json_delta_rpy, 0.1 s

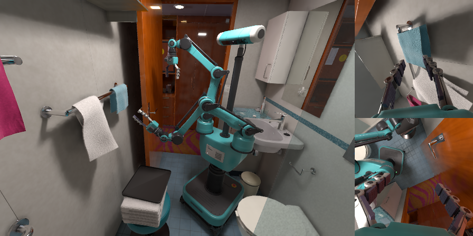R 227 -426 1301, 0 0 -100, 0 -100 0, 116. L 584 -384 1074, 50 -55 67, 45 -49 -75, 51. Camera 1061 503 1479, -64 -65 -40, -72 69 3

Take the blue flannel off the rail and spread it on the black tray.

{"left": {"position": {"x": 6.4, "y": -6.1, "z": 3.0}, "rotation": {"roll": -0.2, "pitch": -0.4, "yaw": -0.5}}}
